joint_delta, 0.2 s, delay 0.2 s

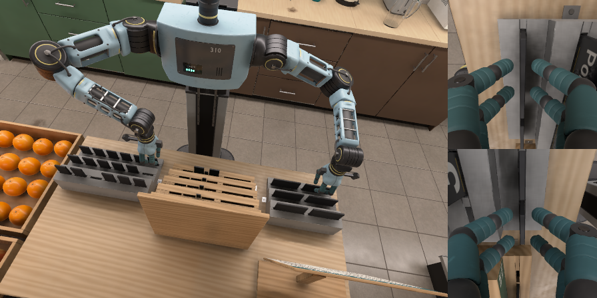R joints 95 52 -125 129 72 -64 -97, 333 -175 891, -1 0 -100, -100 6 1, 20, tips 19 -18 131, 19 18 131, -19 17 131, -19 -18 131. L joints -16 71 7 96 -109 83 0, 377 506 890, 0 0 -100, 100 -7 0, 19, tips 19 18 131, 19 -17 131, -19 -17 131, -19 17 131. Torso joints 762. Base. Camera 858 75 1754, -58 3 -82, -8 99 9

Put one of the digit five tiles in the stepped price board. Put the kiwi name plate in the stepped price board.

R496498499498495502502497t500503500i500497500m500498500r500502500 L502499496498499498499498t500497500i500502501m500503500r500498501 B500500500
